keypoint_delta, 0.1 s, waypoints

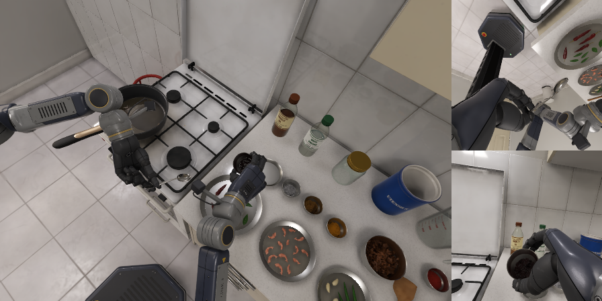R 107 646 323, 6 66 75, 74 -54 41, 56, tips 15 8 125, 24 79 125, 6 78 125, -10 42 56, -22 41 51. L -133 588 229, 66 3 -75, 24 -95 17, 0, tips 15 -39 124, 23 -54 125, 6 -51 126, -10 -43 56, -22 -42 51. Camera 815, 7 87 49, 100 -8 0

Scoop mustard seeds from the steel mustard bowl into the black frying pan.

R485495464535486514491481506t501525497i499487498m499487497r500499500l501499500 L500500500t499491497i500504499m500504498r500500500l501500500
